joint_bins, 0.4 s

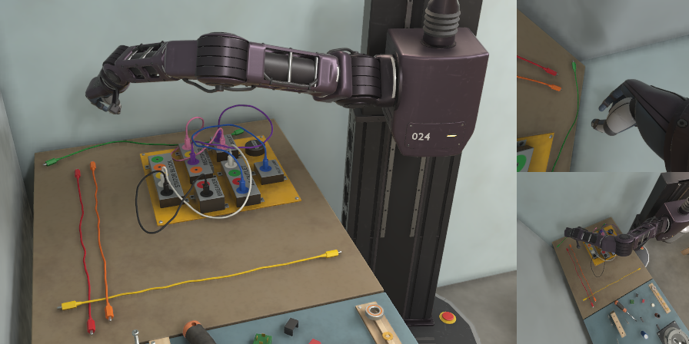R joints 128 52 82 83 -139 -26 -15, -62 -695 152, -49 17 -85, -36 -93 2, 9, tips 13 24 104, 13 55 105, 6 37 62, -8 33 55, -18 33 50. Torso joints 568. Base. Camera 1250 -377 829, -84 1 -55, 2 100 -1

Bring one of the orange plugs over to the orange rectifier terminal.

117 139 165 128 120 184 94 28 128 128 128 128 128 128 128 128 128 128 128 128 128 128 128 128 128 128 128
